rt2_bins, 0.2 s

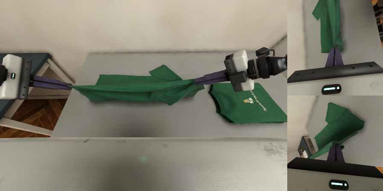R 427 -246 1009, 34 57 -75, -51 -56 -65, 3. L 397 338 1010, 39 -42 -82, -91 -4 -41, 4. Base. Head 0 58. Camera 139 0 1351, 53 0 -85, 0 -100 0

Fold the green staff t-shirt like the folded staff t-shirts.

0 113 128 118 124 126 142 254 113 127 117 125 138 126 250 128 128 128 128 128
